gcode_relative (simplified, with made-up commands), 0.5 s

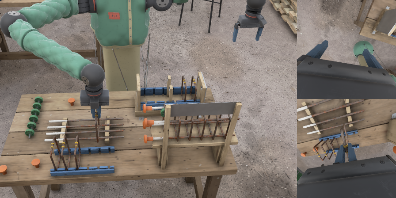R 913 -151 229, 0 -3 -100, 5 100 -3, 11. L 556 605 330, 0 0 -100, 0 -100 0, 110. Base. Camera 1837 -66 1154, -73 10 -68, 13 99 2

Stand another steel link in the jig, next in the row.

T1 G91 G1 X-85.7 Y62.9 Z51.1 A0.6 B-0.2 C0.0 S0.0
